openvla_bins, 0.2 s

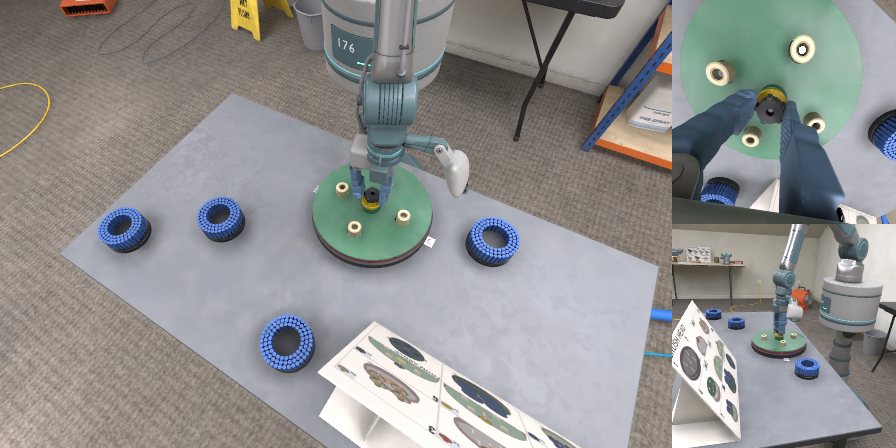R 93 -59 741, 5 51 86, 95 23 -20, 35. Base. Camera 694, -5 -51 -86

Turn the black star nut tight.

125 132 126 132 171 200 0 128 128 128
